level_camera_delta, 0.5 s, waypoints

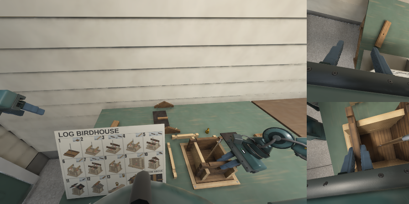R 287 465 176, -50 87 -3, -7 0 100, 14. L -457 262 274, -3 88 47, 100 0 7, 63. Base. Head -5 38. Camera 590, 0 62 79, 100 0 0

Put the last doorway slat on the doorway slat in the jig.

R500507501500500500487 L500500500 B500500500
